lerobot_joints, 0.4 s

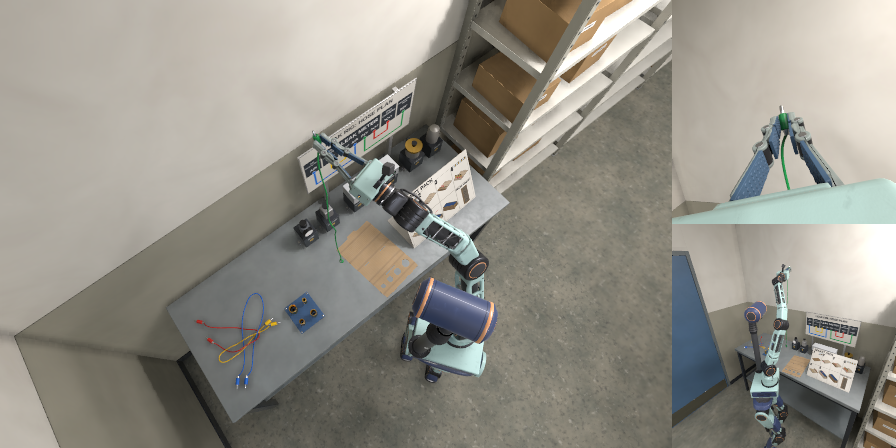R joints -27 26 107 41 -90 44 31, 222 555 1887, 35 90 26, 93 -36 0, 14. Torso joints 428. Base. Camera -296 315 2737, 35 16 -92, 29 -96 -6
{"j1.pos": -26.9, "j2.pos": 25.8, "j3.pos": 106.6, "j4.pos": 40.9, "j5.pos": -90.4, "j6.pos": 44.2, "j7.pos": 30.8, "grip.pos": 10, "t1.pos": 428.1, "forward.pos": 0.0, "left.pos": 0.0, "turn_left.pos": 0.0}

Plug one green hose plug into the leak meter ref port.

{"j1.pos": -27.3, "j2.pos": 25.7, "j3.pos": 106.3, "j4.pos": 40.8, "j5.pos": -90.6, "j6.pos": 44.2, "j7.pos": 30.9, "grip.pos": 0, "t1.pos": 428.1, "forward.pos": 41.5, "left.pos": -30.5, "turn_left.pos": 0.1}
